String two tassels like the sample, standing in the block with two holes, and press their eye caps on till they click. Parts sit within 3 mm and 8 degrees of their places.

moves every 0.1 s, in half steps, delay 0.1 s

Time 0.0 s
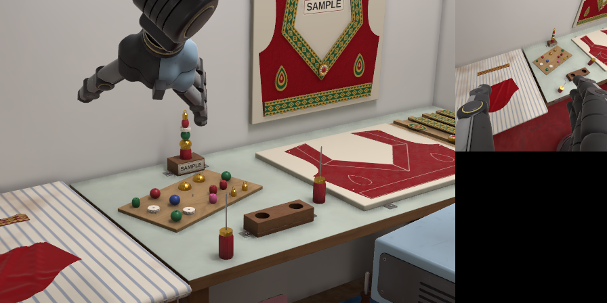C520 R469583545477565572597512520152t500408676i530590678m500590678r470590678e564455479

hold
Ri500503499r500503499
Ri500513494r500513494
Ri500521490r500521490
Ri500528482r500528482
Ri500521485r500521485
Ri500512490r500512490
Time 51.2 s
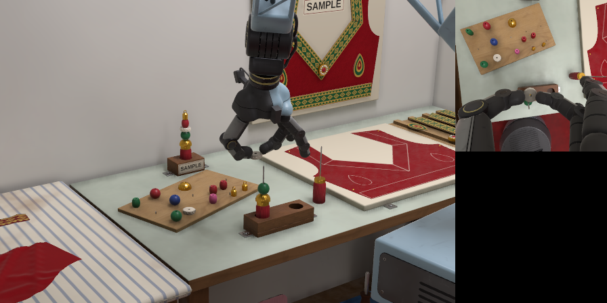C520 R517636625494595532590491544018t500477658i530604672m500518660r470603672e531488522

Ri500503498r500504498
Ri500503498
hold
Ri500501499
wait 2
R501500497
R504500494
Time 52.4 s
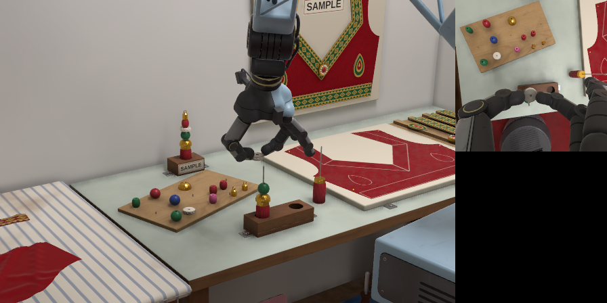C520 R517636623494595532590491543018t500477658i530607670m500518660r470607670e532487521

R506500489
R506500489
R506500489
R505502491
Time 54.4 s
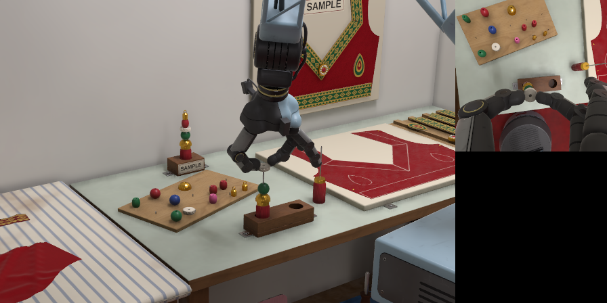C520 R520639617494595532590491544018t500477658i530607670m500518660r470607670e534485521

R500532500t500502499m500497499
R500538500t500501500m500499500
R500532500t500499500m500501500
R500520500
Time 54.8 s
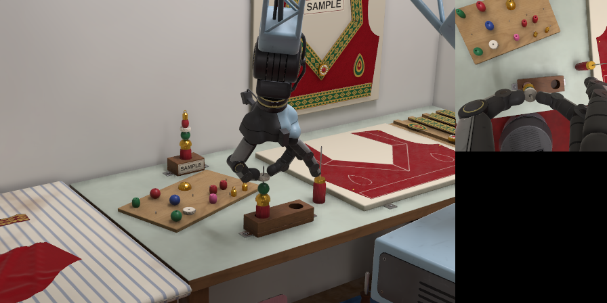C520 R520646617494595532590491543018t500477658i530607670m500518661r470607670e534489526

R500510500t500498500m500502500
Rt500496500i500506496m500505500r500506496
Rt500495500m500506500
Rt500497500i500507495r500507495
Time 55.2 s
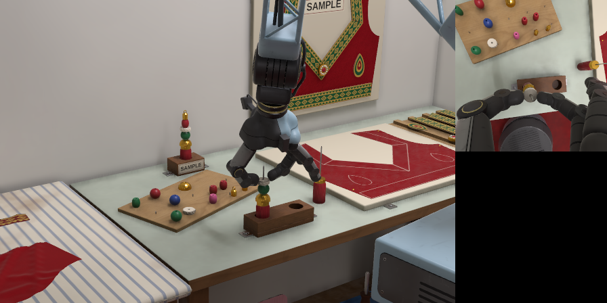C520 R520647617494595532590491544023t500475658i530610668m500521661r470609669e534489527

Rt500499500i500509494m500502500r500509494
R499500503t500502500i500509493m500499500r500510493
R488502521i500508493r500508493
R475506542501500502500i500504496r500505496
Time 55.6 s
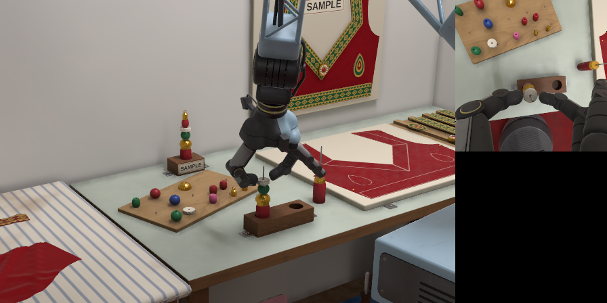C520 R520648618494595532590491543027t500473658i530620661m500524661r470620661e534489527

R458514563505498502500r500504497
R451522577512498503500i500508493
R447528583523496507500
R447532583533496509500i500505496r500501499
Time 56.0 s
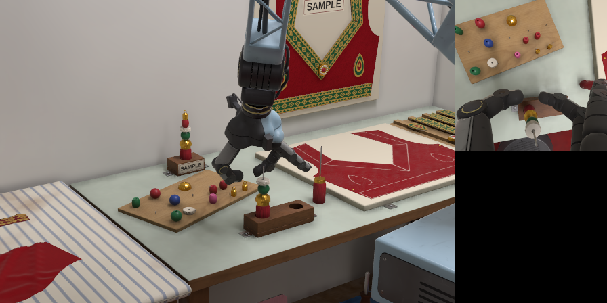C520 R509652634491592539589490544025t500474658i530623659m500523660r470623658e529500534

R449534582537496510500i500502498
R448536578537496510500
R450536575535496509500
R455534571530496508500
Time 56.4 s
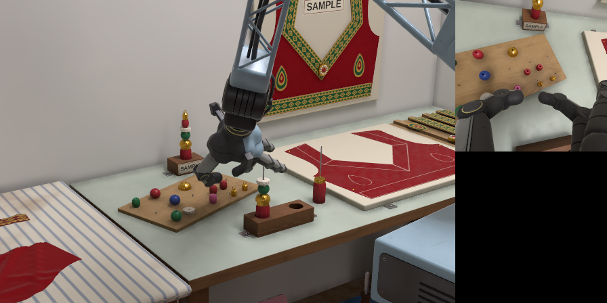C520 R499659651486579560589484543025t500474658i530625657m500523660r470623658e535510548

R463528554521496508500
R473522538511498506500
R488510521
R495504509
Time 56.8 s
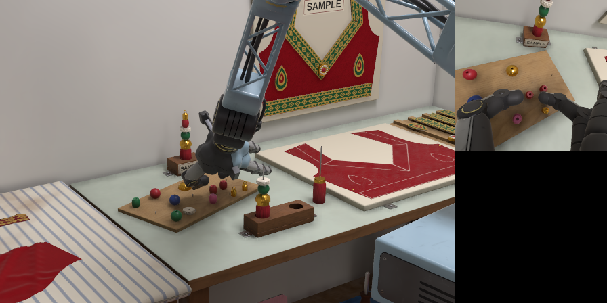C520 R493664660482573566588482543025t500474658i530625657m500523660r470623658e537518555

R499500503503500501500
hold
hold
hold
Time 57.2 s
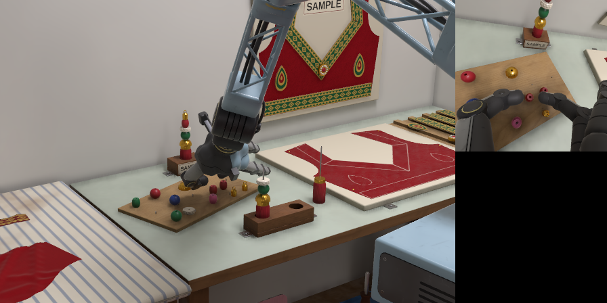C520 R493664661482572567589482543025t500474658i530625657m500523660r470623658e537519556

hold
R502514505
R504528509
R504536509
R500530504
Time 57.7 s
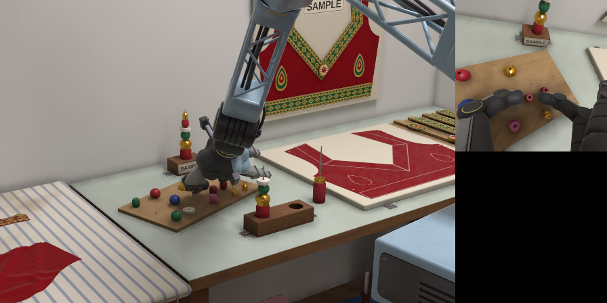C520 R493669662482572567589482543025t500474658i530625657m500523660r470623658e537523559

R501518502
hold
hold
Rt500501500m500498499r500501499
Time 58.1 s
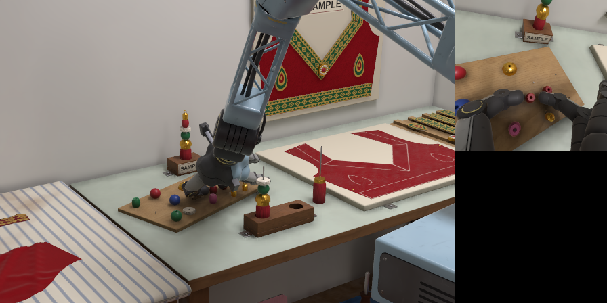C520 R493671662482572567588482543025t500475658i530625657m500523660r470623658e538525560

Rt500505500m500494499
hold
Rm500495500r500502498
Rt500503500m500496500
Rt500498500m500499500
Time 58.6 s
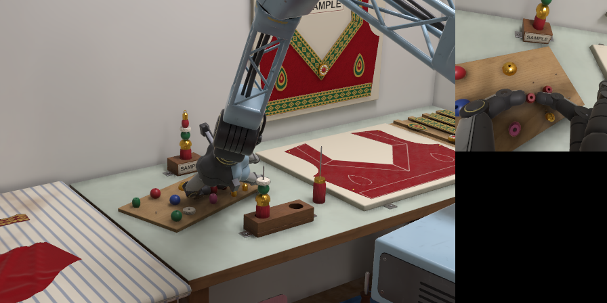C520 R493671662482572567589483543016t500479658i530625657m500518660r470622659e538525560

Rt500500499i500497502m500496498r500501499
Rt500503498i500493506m500493496r500497502
Rt500505497i500493506m500492495r500493506
R500496500t500503499i500492506m500496498r500491507
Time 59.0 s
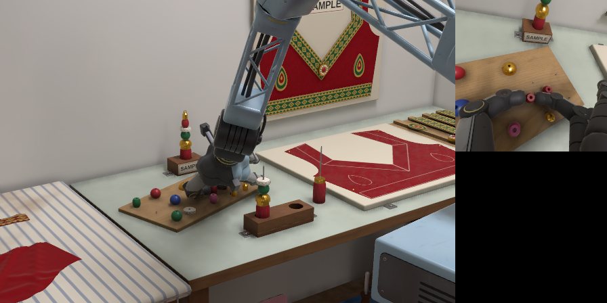C520 R493671662482572567589482543014t500479657i530622659m500516659r470621661e538525560

R500490500i500492506m500497500
R500478500t500502500i500492506
R501470497i500492505r500499501
R509460487t500503499i500492505m500496498r500498501
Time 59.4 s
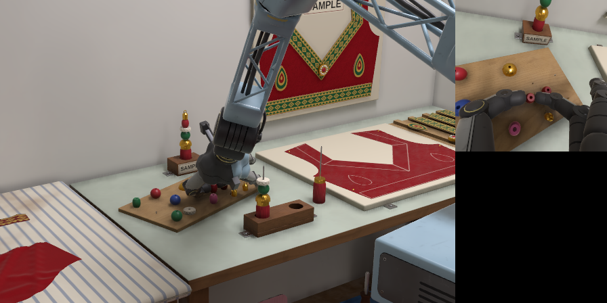C520 R493668662482572567589482543014t500479657i530612667m500516660r470612668e538522559

R518454472
R527440453t500503499i500495503m500495498r500499500
R536432438r500498501
R540430429t500503499i500496502r500496503
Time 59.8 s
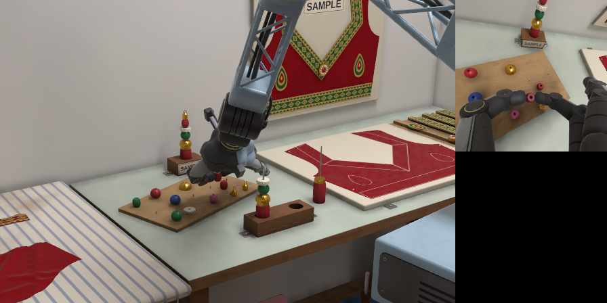C520 R497657655482572567589482543013t500479657i530604672m500516660r470609669e543508554

R542432428t500504499i500495502m500493497r500493504
R542436424t500505498i500494503
R543438421i500495503m500492496r500497502
R546446422499500498500t500506497i500496502m500491495r500496502
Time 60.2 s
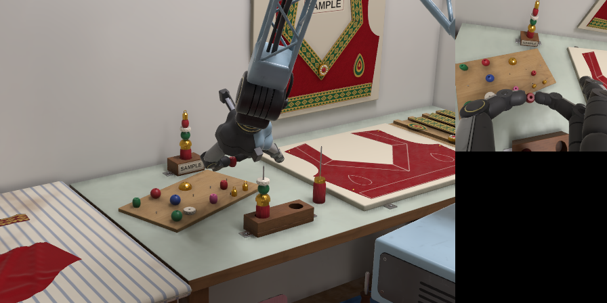C520 R506643639481572567588482543012t500480658i530599674m500516660r470603673e552491545

R543456426m500490495r500495502
R535472441i500498501r500497501
R524486456r500497501
R513496476t500506498r500496502
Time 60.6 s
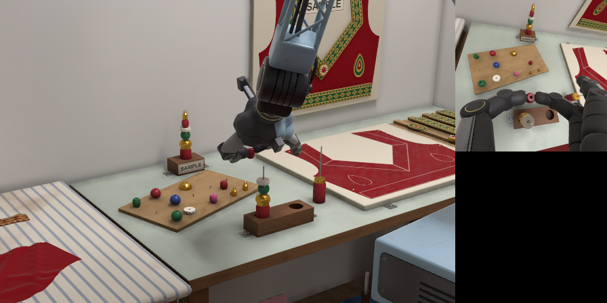C520 R515635625482572567588482543012t500480657i530596676m500515660r470599675e558481538

R506500489t500505498i500499500m500492496
Rt500503499m500495498
Rt500502499i500502499m500496498r500501499
Ri500505498r500504498
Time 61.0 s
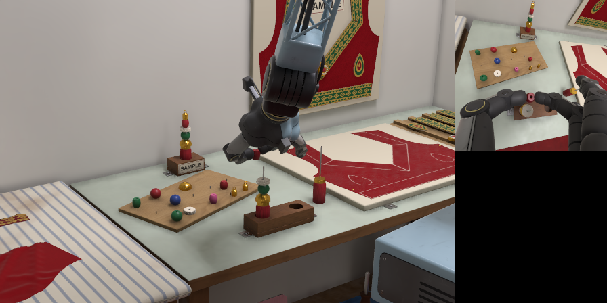C520 R516635623482572567588482543011t500480658i530594676m500515660r470595676e558480537

Rt500503499i500506497m500496498r500506497
Ri500505497
hold
Ri500502499m500496499r500502499
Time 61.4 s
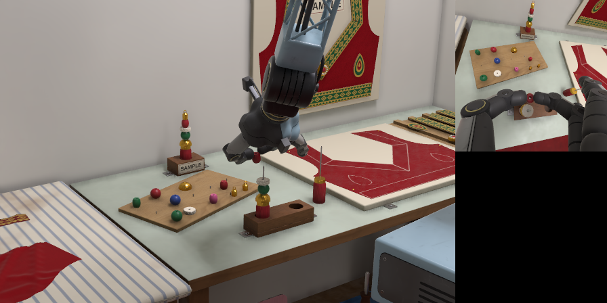C520 R516635623482572567588482543010t500481658i530600674m500514659r470600674e558480537

hold
hold
R503498497
R506498495496500502500
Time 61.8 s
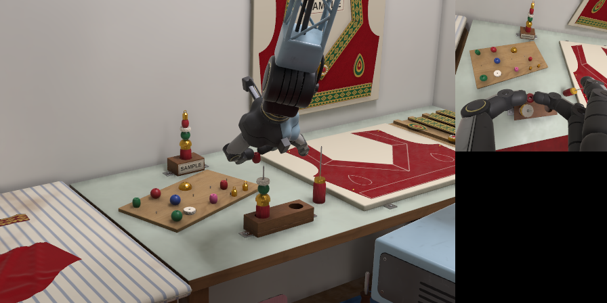C520 R516635623482572567588482543010t500481658i530602673m500514660r470601673e558480537

R507498492
R507500492495500504500
R507500492495498504500
R510500493495498504500
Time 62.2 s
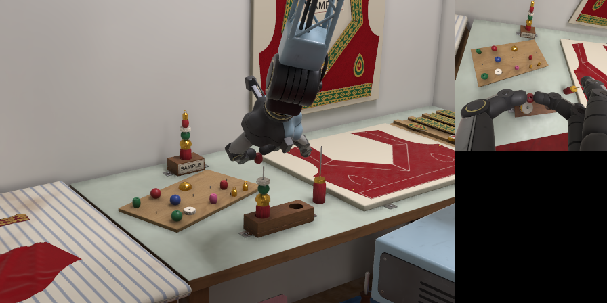C520 R517635621480573565589485544010t500481658i530602673m500514660r470601673e562479538

R509500491494500505500
R505500491491500504500
R508500494491500504500
R508500494492500506500
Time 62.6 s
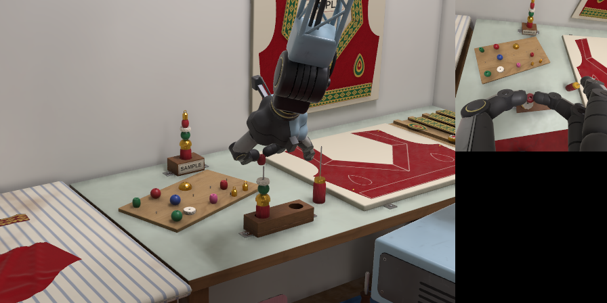C520 R519635619478576561589490545010t500481658i530602673m500514660r470601673e567478539

R506502495494500505500
R503506497
R499508498
R500506500
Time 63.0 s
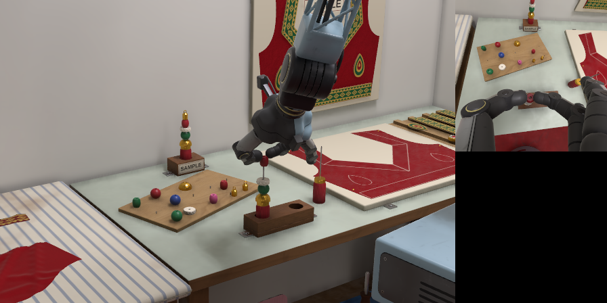C520 R520635618476577559589494545010t500481658i530602673m500514660r470601673e570478540

R501506502
R500508500
R500508500
hold
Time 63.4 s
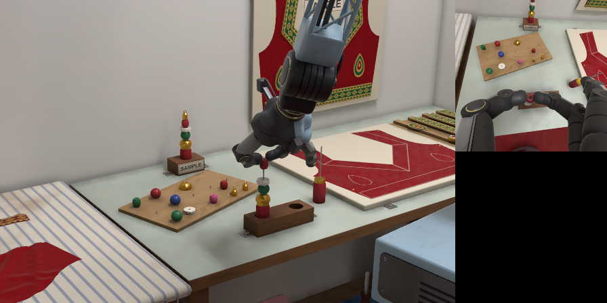C520 R520637618476577559589494545010t500481658i530602673m500514660r470601673e569479541

hold
R500500500
hold
R500504500
R500514500
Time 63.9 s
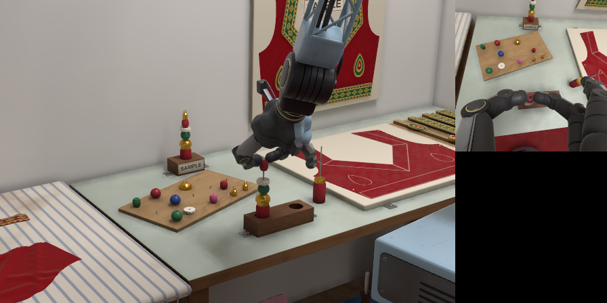C520 R520637619476577559589494545010t500481658i530602673m500514660r470601673e569479542

R500524500t500502499i500501500m500497498
R500526500t500501500i500501500m500499500
R500524500t500499500i500499500m500501500
R499514498i500499500
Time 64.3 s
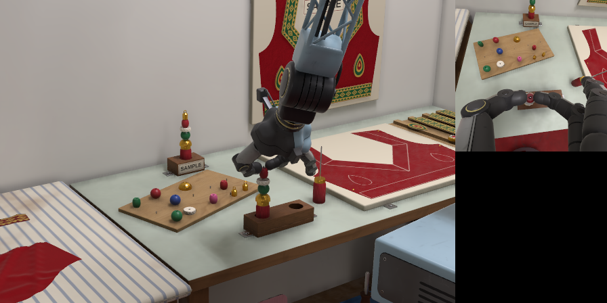C520 R520643618476577559589494545010t500481658i530602673m500514660r470601673e569483546

R500506500t500498500m500502500
Rt500498500
Rt500496500m500504500
Rt500494500i500509495m500507500r500509495
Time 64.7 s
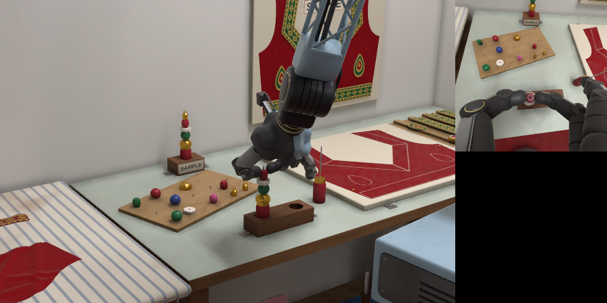C520 R520644618476577559589494545014t500479658i530602673m500516660r470601673e568483546

Rt500496500i500514492m500505500r500515490
Rt500501500i500515490m500501500r500516489
R495498513497502499500i500514490m500499500r500514489
R485496535493504499500i500510492r500510492
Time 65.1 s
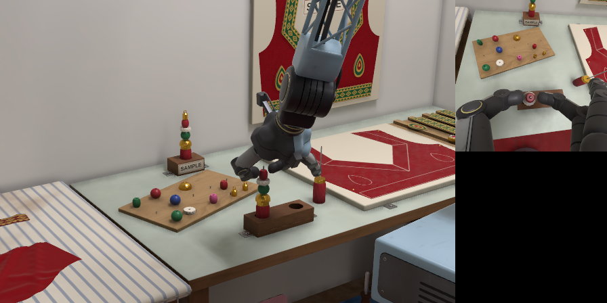C520 R520644619476578558589494545022t500476658i530615665m500521660r470616664e569483546

R478502547488506497500i500507494r500507495
R479516551485510496500i500503497r500504497
R480524548484510494500i500502498
R480526548484510494500
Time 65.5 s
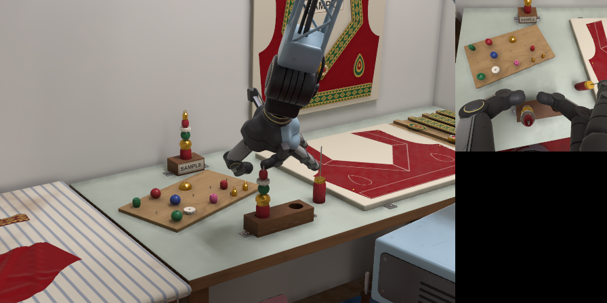C520 R515646630482584551592496539019t500478658i530624658m500520660r470624657e557488545

R481526546486510493500
R482526543486512493500
R483528540484512494500e406562481
R483536549481512493500e424576501
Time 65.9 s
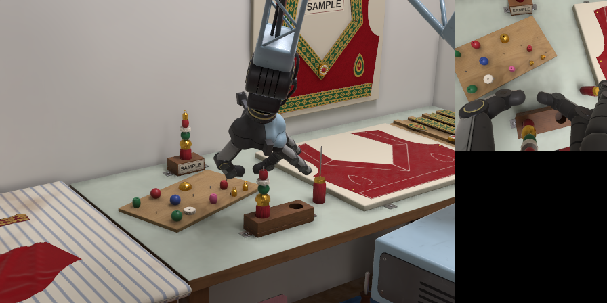C520 R511652639489590542594496533019t500478658i530624657m500520660r470624657e536499540

R482546563479514492500e436596524
R477550570476516491500e451606537
R477546572478516490500e466612546
R482536567481512493500e481602546
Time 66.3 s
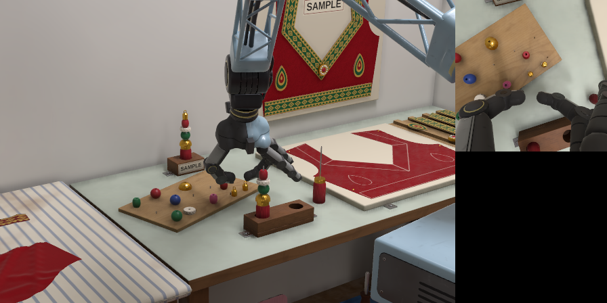C520 R507662652499596527597495523019t500478658i530624657m500520660r470624657e525520547

R484524553489508496500
R488510536496504500500
R493504519
R498500510
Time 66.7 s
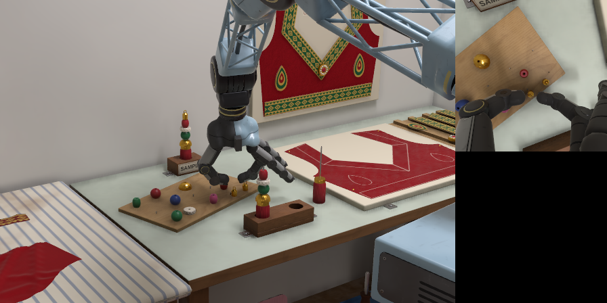C520 R505665661502598521598494519019t500478658i530624657m500520660r470624657e525532553

hold
R500500500
hold
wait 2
R505512491
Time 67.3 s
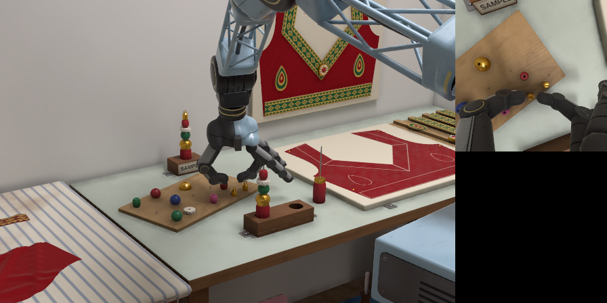C520 R505666661501598522598494519019t500478658i530624657m500520660r470624657e525532553

R510526484
R509534485
R505530491
R502520495
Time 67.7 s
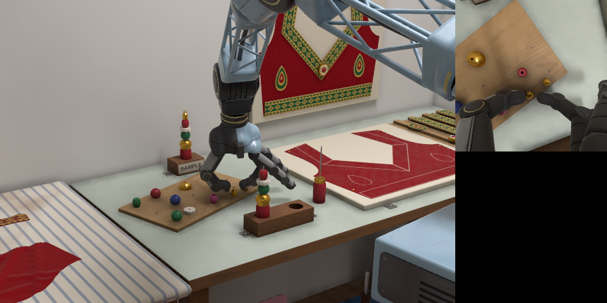C520 R506671658501598522598494519019t500478658i530624657m500520660r470624657e524534553

hold
hold
Rt500501500m500498500
Rt500505500m500495500
Rm500495500
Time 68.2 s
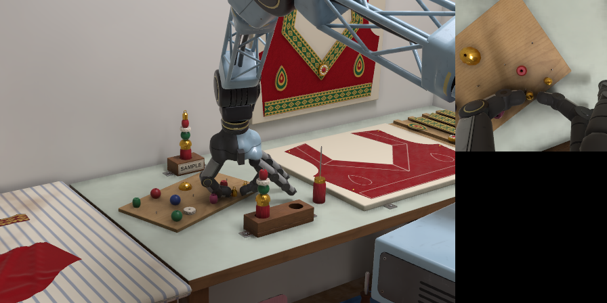C520 R506672658501598522598494519018t500478658i530624657m500519660r470624657e524534553

Rm500495500
Rt500504500m500495500
Rt500500499m500497498
Rt500502498i500495504m500494496r500495504
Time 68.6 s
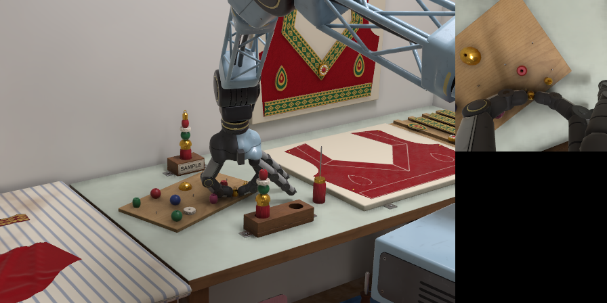C520 R506672658501598522598494519010t500482658i530624657m500515661r470624657e524534553

Rt500505496i500493506m500490493r500493506
Ri500492506m500490494r500493506
R500494500t500507497i500492506m500490496r500492506
R500490500i500492506m500490496r500492506
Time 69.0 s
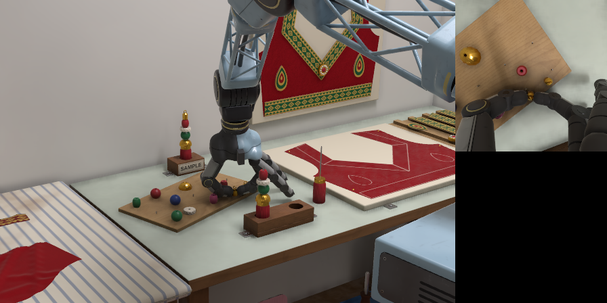C520 R506672658501598522598494519008t500482657i530617663m500513659r470618663e524534553

R500480500i500492505r500492506
R501472497t500504498i500492505m500493497r500492505
R505460487500498500500t500502499i500492505m500496498r500492505
R510450469499496498500i500492505r500493504
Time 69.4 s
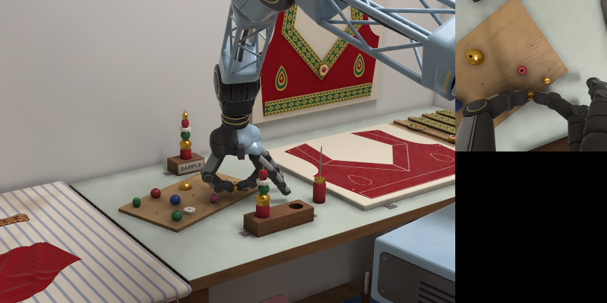C520 R507668658501598522598495519008t500483657i530608669m500514660r470608669e525529551

R516436449499494498500i500492504r500493504
R522426433500492500500i500492504m500495497r500494503
R525422425500490500500m500495498r500495502
R528424421499488498500t500503499i500496502m500494497r500496502
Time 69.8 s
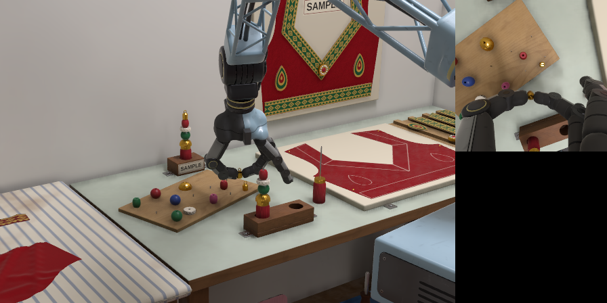C520 R510656648500598522597494523008t500482657i530599674m500514660r470601673e526515545

R527430418499488498500t500504498m500493496r500496502
R530432416497488499500i500498501m500492496r500496502
R530440416497490499500t500505497m500491495
R530450421499492498500t500506497m500490495
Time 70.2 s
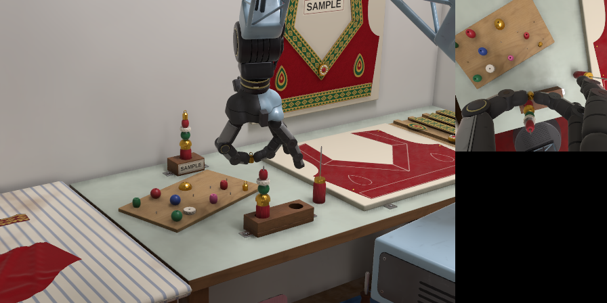C520 R516639629498597522594494533008t500482657i530596676m500514659r470596676e535490529

R522468433498494496500
R515482451t500507497m500489495
R510494474
R504498489t500505498i500499501m500491496
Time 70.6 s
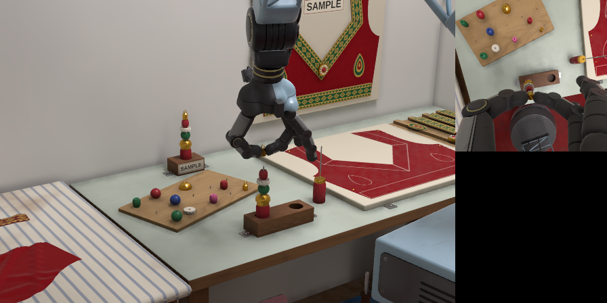C520 R520633617498597522593493536007t500483657i530595676m500513659r470595676e538483522

R501500497t500503499m500494498r500499500
Rm500495498r500500499
Ri500501499r500501499
Rt500503499i500502499r500503499
